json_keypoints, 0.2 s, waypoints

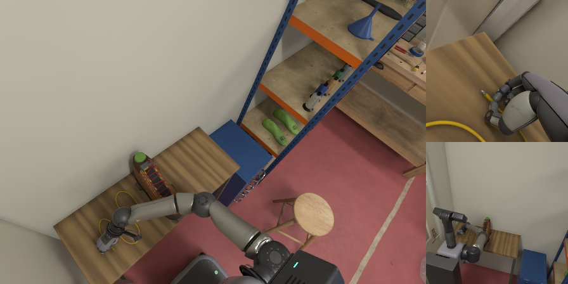R 495 184 -3, 0 0 -100, -1 100 0, 0, tips 15 32 90, 16 45 91, 6 37 57, -8 34 51. Base. Camera 251 88 1043, 27 -46 -84, -68 -71 17
{"arm": {"points": [496.0, 184.6, 117.5, 495.6, 174.5, -2.5, 495.3, 194.5, -2.6], "thumb": [14.6, 31.9, 90.2], "index": [16.1, 44.9, 91.5], "middle": [5.6, 36.6, 57.0], "ring": [-8.0, 33.6, 51.4]}, "base": [0.0, 0.0, 0.000]}

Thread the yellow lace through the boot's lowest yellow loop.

{"arm": {"points": [495.5, 183.9, 130.8, 495.1, 173.7, 10.8, 494.8, 193.7, 10.8], "thumb": [15.2, 35.0, 88.7], "index": [16.6, 41.3, 89.7], "middle": [5.6, 36.5, 54.9], "ring": [-8.0, 34.1, 49.4]}, "base": [0.1, 0.0, 0.000]}
